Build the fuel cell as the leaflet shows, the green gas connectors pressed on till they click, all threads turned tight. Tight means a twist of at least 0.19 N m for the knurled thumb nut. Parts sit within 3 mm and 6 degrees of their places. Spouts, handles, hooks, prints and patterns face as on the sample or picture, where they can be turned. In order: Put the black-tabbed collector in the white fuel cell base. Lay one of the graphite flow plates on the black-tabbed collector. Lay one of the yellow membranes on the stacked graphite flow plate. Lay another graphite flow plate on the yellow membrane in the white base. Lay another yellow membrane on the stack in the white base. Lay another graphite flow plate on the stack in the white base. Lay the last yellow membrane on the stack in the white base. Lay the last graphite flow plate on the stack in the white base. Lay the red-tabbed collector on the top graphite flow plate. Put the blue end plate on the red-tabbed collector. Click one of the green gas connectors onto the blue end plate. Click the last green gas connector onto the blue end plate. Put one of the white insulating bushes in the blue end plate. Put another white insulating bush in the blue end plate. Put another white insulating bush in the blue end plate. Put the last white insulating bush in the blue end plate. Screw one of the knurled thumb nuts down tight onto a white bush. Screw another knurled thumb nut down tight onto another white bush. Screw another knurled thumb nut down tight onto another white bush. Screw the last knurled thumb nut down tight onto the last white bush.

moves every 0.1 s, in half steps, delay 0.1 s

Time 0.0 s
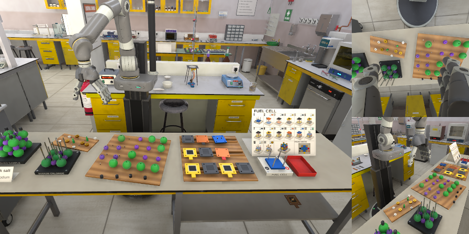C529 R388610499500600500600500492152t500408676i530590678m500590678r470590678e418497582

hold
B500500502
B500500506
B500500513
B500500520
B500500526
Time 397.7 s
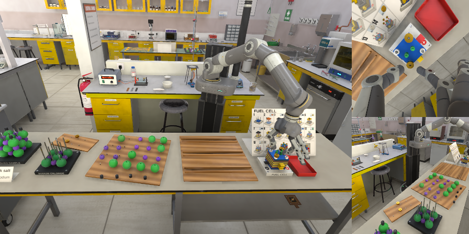C529 R639652450500600500567500426031t500472676i530619662m500527678r470620661e614545538

R496500499r500502498
R496500499i500501499
Ri500501499
Rr500504496
Rr500505496
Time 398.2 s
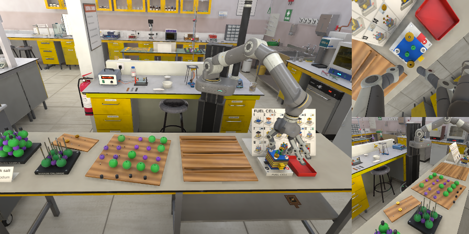C529 R639652450500600500567500426032t500471676i530624657m500527678r470620661e614544537

B500500498
Rr500504496 B500500492
Rr500501499 B500500484
B500500474
R496500499 B500500466
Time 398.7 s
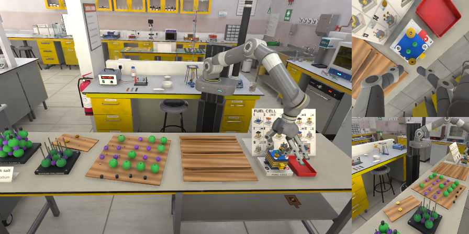C529 R635652448500600500565500424032t500471676i530624657m500527678r470624657e612544537

B500500458
B500500451
B500500444
R497500500 B500500439
B500500434
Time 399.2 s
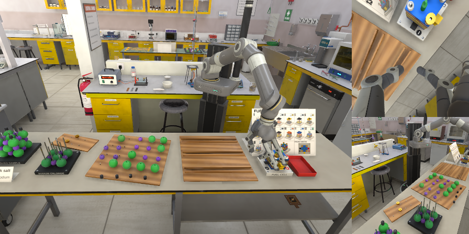C529 R603652441500600500551500414032t500471676i530624657m500527678r470624657e596545532

B500500429
B500500425
R497498500 B500500422
B500500420
B500500421
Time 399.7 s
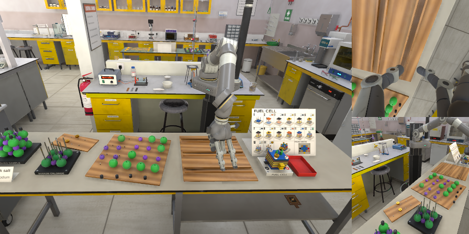C529 R550652442500600500526500403032t500471676i530624657m500527678r470624657e568545531

B500500421
B500500421
B500500423
B500500427
B500500431
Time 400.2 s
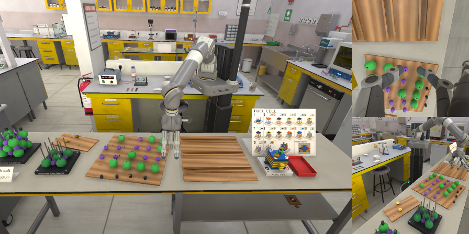C529 R495652460500600500495500400032t500471676i530624657m500527678r470624657e540545539

R503500500 B500500436
B500500441
B500500448
B500500455
B500500462
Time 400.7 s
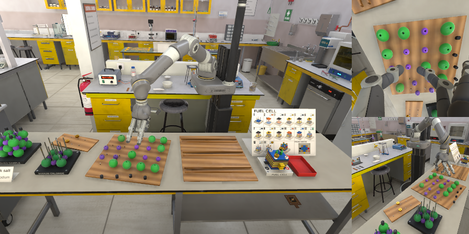C529 R457652485500600500471500404032t500471676i530624657m500527678r470624657e520545551

R501498498 B500500470
B500500478
R504500498 B500500487
B501500495
B507500500
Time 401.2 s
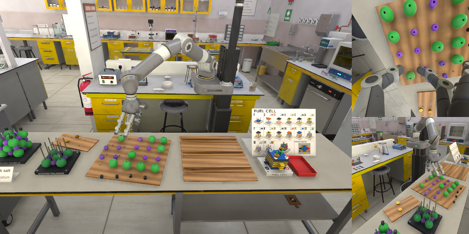C529 R443652498500600500461500408032t500471676i530624657m500527678r470624657e512544557

B518500501
B529500501
B540500500
B549500500
R498500499 B556500500
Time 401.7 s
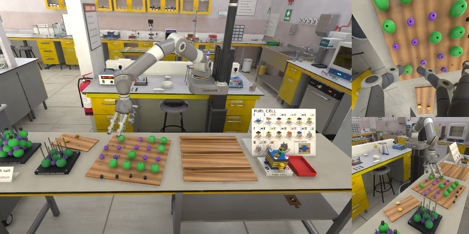C529 R431652497500600500461500408032t500471676i530624657m500527678r470624657e500544557

B560500500
B562500500
B563500499
B561500499
B557500500
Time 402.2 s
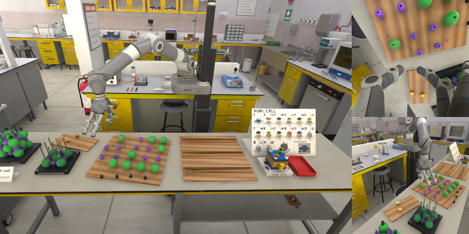C529 R398652495500600500461500408032t500471676i530624657m500527678r470624657e467545555

B550500500
B542500500
B532500500
B521500500
B509500500
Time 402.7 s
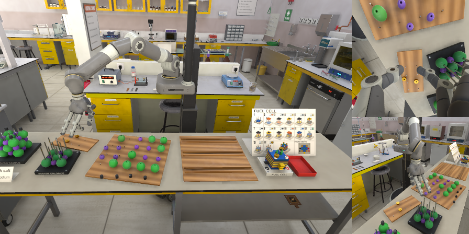C529 R371652494500600500461500408032t500471676i530624657m500527678r470624657e440545554

hold
hold
hold
hold
R500478500
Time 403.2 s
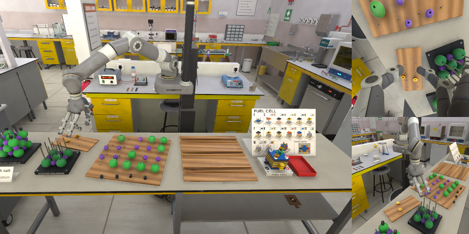C529 R369652494500600500461500408032t500471676i530624657m500527678r470624657e438545554

R498462503500502500500
R475484521500516500500
R448520541500530500500
R434548548500536500500
R434562548500536500500
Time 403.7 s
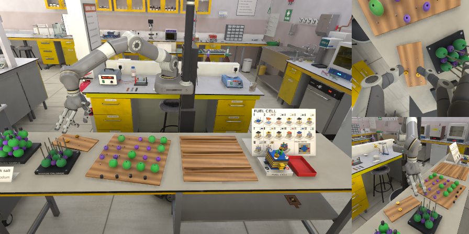C529 R364650498500600500450500413032t500471676i530625657m500527678r470624657e436545555

R438566546500536500500
R440566545499536502500
R449564539499534502500
R463558530499528502500
R479542515499516502500
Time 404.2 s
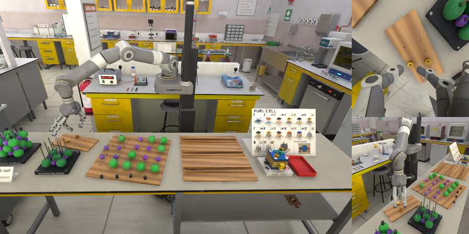C529 R347667511501600500424501436032t500471676i530625657m500527678r470624657e424559557

R492524507499508502500
R499510502
hold
R500502500500500500500
hold
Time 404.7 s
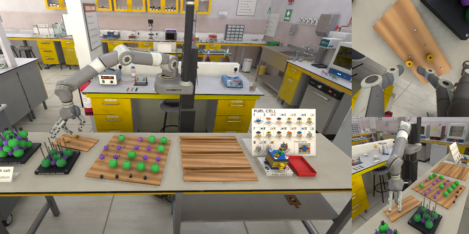C529 R344674513500600500418500442032t500471676i530625657m500527678r470624657e422564558

hold
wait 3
R501498498
hold
R501500498
hold
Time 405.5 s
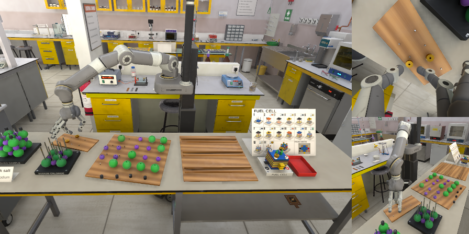C529 R344674513500600500418500442032t500471676i530625657m500527678r470624657e422564558

R500500500
R500502500
R500514503
R502526504
R502532504
R502530501
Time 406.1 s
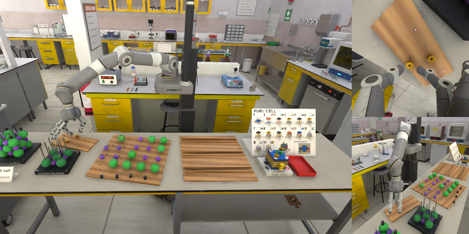C529 R344677513500600500418500442032t500471676i530625657m500527678r470624657e422566558

R500524500
R500516500
R500506500
hold
hold
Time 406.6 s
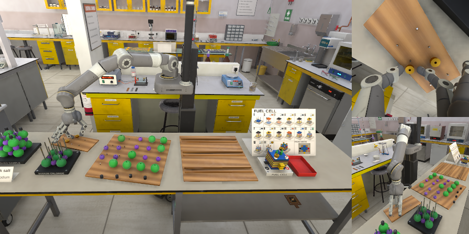C529 R344683513500600500418500442032t500471676i530625657m500527678r470624657e421569557

Rt500504500m500495500
hold
Rt500504500m500494500
Rt500504500m500494500
Rt500504500m500494500
Rt500499500m500499499
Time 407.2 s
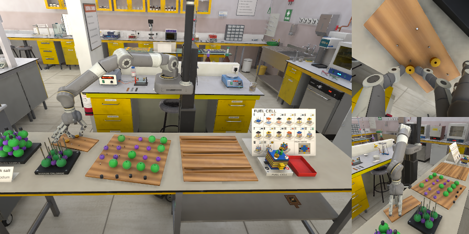C529 R344683513500600500418500442022t500475676i530625657m500521678r470624657e421569557

Rt500502499i500499501m500495498r500499501
Rt500505498i500493506m500491496r500495504
Rt500508498m500488496r500493506
R500500500i500492506r500493506
R500496500t500508498i500492506r500492506
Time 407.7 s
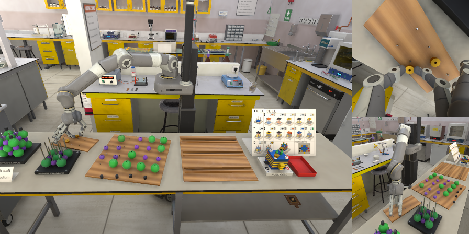C529 R344683513500600500418500442019t500476676i530620661m500518678r470620661e421569557

R500488500i500492506r500492506
R502470501500506500500i500492505r500492506
R503450500502514501500i500492505r500492505
R505436496500522500500i500492505r500493505
R512432494500530500500i500492505r500496503e524460491
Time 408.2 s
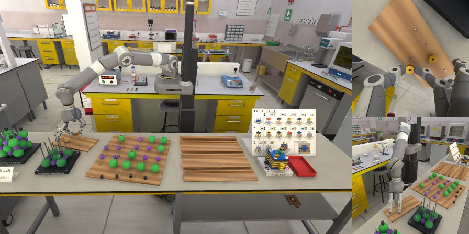C529 R345677513500600500415500447019t500476676i530608669m500519678r470610669e422565557

R515430493500534500500i500492505r500496502e531458488
R520430490501536498500i500493503r500501499
R521432488501536498500
R524434488500536500500
R524440488500532500500i500498501
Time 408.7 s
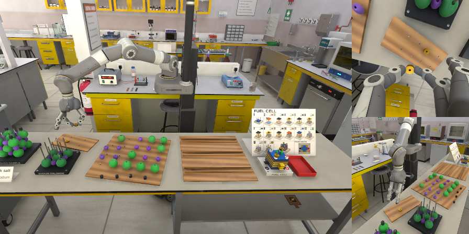C529 R349658511500600500403500477019t500476676i530597675m500519678r470602674e430553555

R519450491501524498500
R509470494501516498500
R501488498
hold
hold
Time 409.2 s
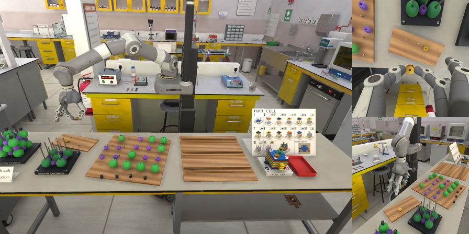C529 R353647509500600500400500497019t500476676i530595676m500519678r470602674e435547554

hold
B496500500
B485500501
B469500502
B456500503
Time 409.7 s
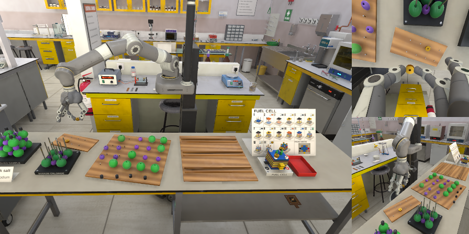C529 R357647508501600500400501496019t500476676i530595676m500519678r470602674e438547555

B449500503
B449500503
B453500503
B463500503
B477500502
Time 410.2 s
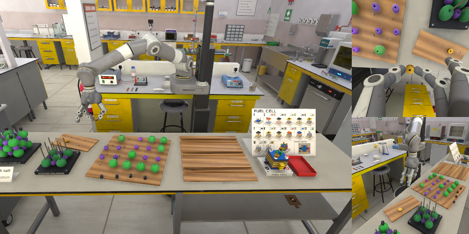C529 R386647508500600500400500495019t500476676i530595676m500519678r470602674e465547555

B492500502
B500500505
B501500511
B500500518
B500500526
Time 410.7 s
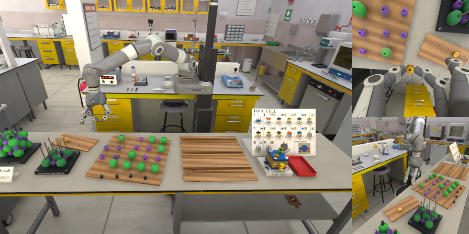C529 R392647505500600500400500493019t500476676i530595676m500519678r470602674e472547554

R501500498 B500500533
R501500498 B500500540
B500500546
R503498500 B500500552
R501500498 B500500557
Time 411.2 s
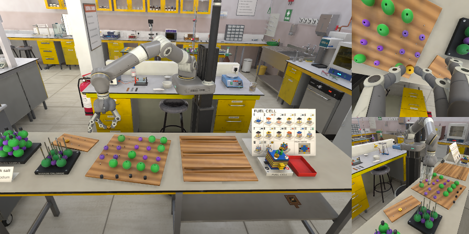C529 R413647484500600500402500478019t500476676i530595676m500519678r470602674e483547546

B500500562
B500500566
B500500570
B500500574
B500500577
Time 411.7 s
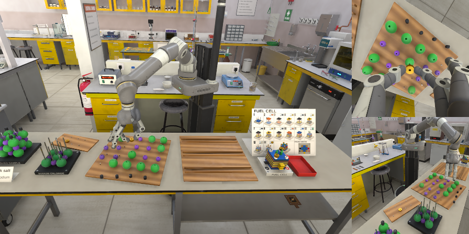C529 R453647456500600500411500454019t500476676i530595676m500519678r470602674e504547534

B500500579
R502498501 B500500580
B500500581
B500500581
B500500581
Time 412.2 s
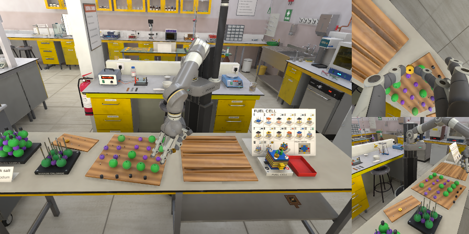C529 R509647437500600500430500429019t500476676i530595676m500519678r470602674e534547527

R500500500 B500500580
B500500579
B500500577
B500500573
B500500570
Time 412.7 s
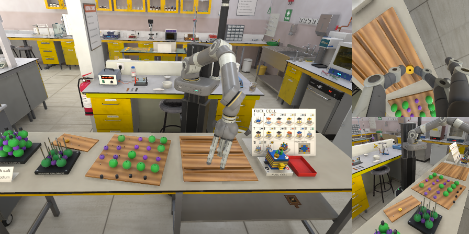C529 R567647437500600500455500411019t500476676i530595676m500519678r470602674e564547530

Rt500508497m500490497 B500500565
R497498500 B500500561
B500500556
B500500551
B500500545
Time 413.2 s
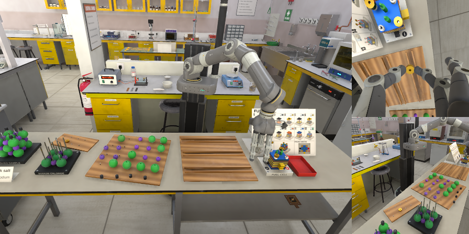C529 R611647449500600500477500403019t500477675i530595676m500519678r470602674e586547539

B500500538
R498500499 B500500531
B500500525
R497500500 B500500518
R496500499 B500500511
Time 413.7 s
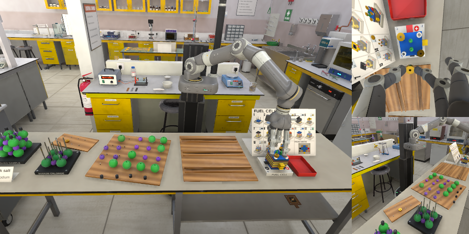C529 R633647459500600500490500401019t500477675i530595676m500519678r470602674e598547546

hold
hold
R502500501 B500500500
R508508509500506500500
R517516515500512500500
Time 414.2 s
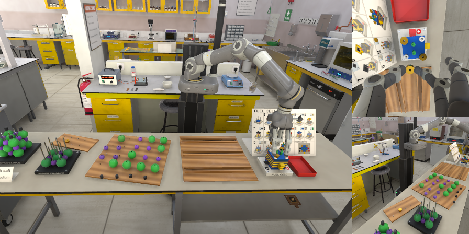C529 R635647461500600500490500400019t500477675i530595676m500519678r470602674e599547548

R517528515500516500500
R512536511500518500500
R505530506
R500516503
R500506500
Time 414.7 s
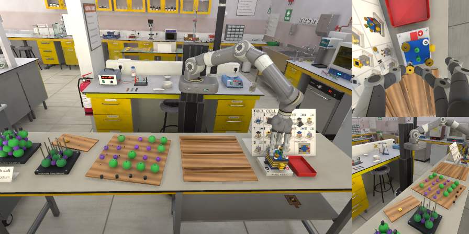C529 R638655464500600500479500402019t500477675i530595676m500519678r470602674e603550549

hold
R498502499
hold
hold
hold
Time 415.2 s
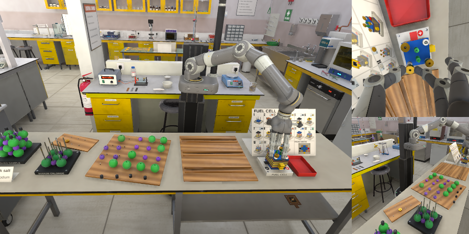C529 R638655464500600500479500402019t500477675i530595676m500519678r470602674e603551549

R502502501
R500508503
R499510502
R500510500
R500510500
R500510500
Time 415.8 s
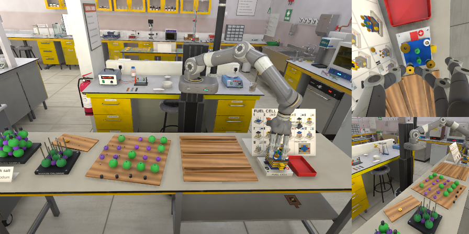C529 R638658464500600500479500402019t500477675i530595676m500519678r470602674e603552548

hold
hold
R499500502
R499500502500508500500
R499500502500544500500
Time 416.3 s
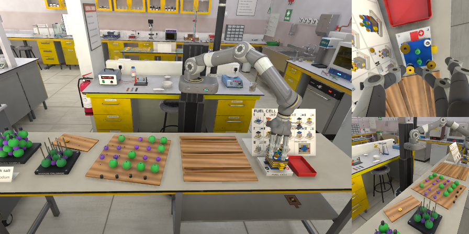C529 R638659464500600500478500402019t500477675i530595676m500519678r470602674e603552548

R499502502500580500500
R499502502500596500500
R499500502500600500500
R499500502500600500500e526520519
R499500502500598500500
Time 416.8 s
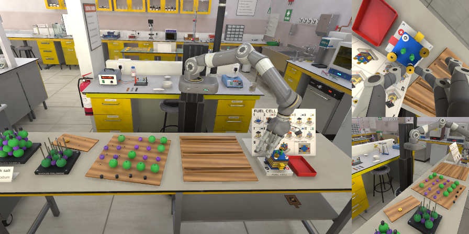C529 R638659464500600500414500448019t500477675i530595676m500519678r470602674e607555551

R500502500500598500500
R502500501500592500500
R502500501500556500500
hold
hold
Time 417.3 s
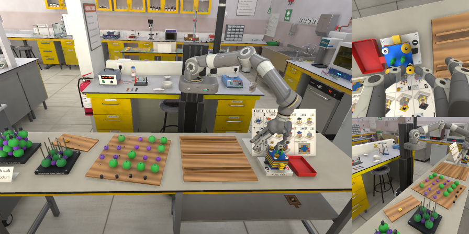C529 R638659464500600500402500519019t500477675i530595676m500520678r470602674e612560554

hold
R500504500500486500500t500503499m500494498r500503498
R500506500500468500500t500499500m500499500r500501500
R500504500500436500500t500498500m500501500
R500504500500408500500t500497500m500503500
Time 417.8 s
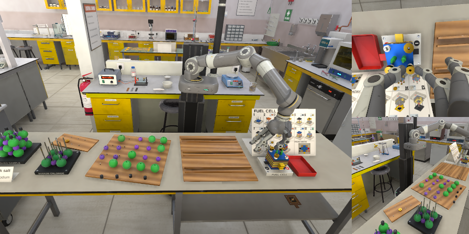C529 R638659464500600500400500500020t500477675i530595676m500520679r470602674e612559554

R500502500500396500500
R500498497500402500500i500502499m500502500e482486487
R496498482500440500500t500501500i500510495m500502500r500507496
R499500472500480500500t500501501i500514492r500511493
R516500492t500501500i500515492r500512492
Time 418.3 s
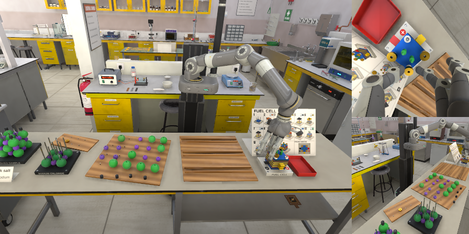C529 R639659462500600500428500431027t500473676i530600674m500524679r470606672e607556550

R526500522
R515498541i500507496r500505496
R490498540i500507494r500506495
R481502543i500506495m500493498
R478500536m500489497
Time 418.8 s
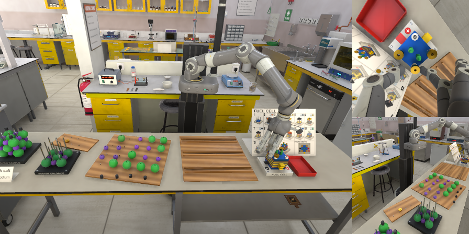C529 R640660467500600499427499431035t500474675i530615665m500532680r470616665e608554553

R462498494m500489497
R444500451
R468502449i500503497m500499500r500505496
R511502471t500499501i500505496m500502501
R539498474498500499500t500501500r500505496
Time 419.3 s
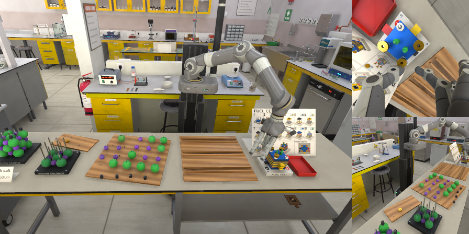C529 R631660464500600501428500431026t500472676i530620661m500522677r470619662e605552551

R549500467t500503500r500504497
R540504490t500507498
R534500525t500508498
R517496545t500504499
R492498541t500501500r500501499
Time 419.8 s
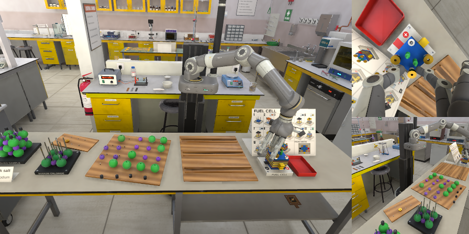C529 R642659464500600500428500431029t500475676i530624658m500527679r470623658e607558549

R482502541t500499500e511466536
R480500537m500490497
R462500497m500489497
R443500453
R466502448i500501499m500499500r500501499
